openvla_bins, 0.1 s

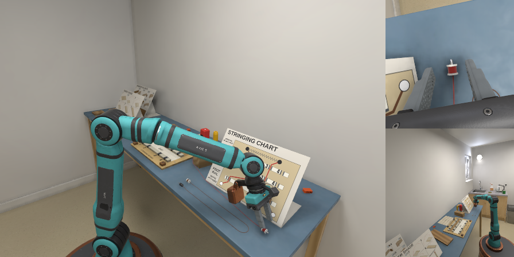R 277 351 800, 27 96 4, -73 23 -64, 45. Base. Camera 662, 2 -93 -36

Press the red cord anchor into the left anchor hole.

128 128 128 128 128 128 104 128 128 128
